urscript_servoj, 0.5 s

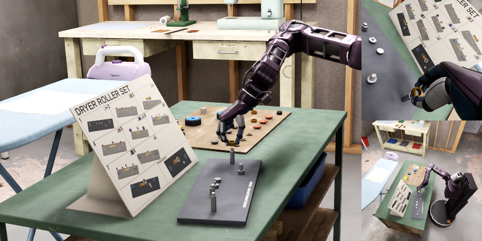R joints 103 42 -113 121 53 -59 78, 486 -75 85, -1 0 -100, 97 26 0, 15, tips 13 24 104, 20 52 106, 5 51 105, -9 36 47, -18 35 43. Torso joints 537. Base. Camera 302 1554 609, 19 -94 -27, -98 -19 -5
servoj([1.7948, 0.7295, -1.9779, 2.1162, 0.9223, -1.0383, 1.3659])
rq_move(209)
set_thumb([0.013, 0.024, 0.104])
set_index([0.020, 0.052, 0.106])
set_middle([0.005, 0.051, 0.105])
set_ring([-0.009, 0.036, 0.047])
set_little([-0.018, 0.035, 0.043])
set_torso([0.537])
set_base([0.000, 0.000, 0.0000])

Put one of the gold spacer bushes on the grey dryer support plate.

servoj([1.7490, 0.7263, -1.9863, 2.1072, 0.8659, -1.0292, 1.3864])
rq_move(254)
set_thumb([0.014, 0.033, 0.102])
set_index([0.019, 0.046, 0.104])
set_middle([0.005, 0.049, 0.103])
set_ring([-0.009, 0.035, 0.047])
set_little([-0.018, 0.034, 0.043])
set_base([0.000, 0.000, -0.0001])
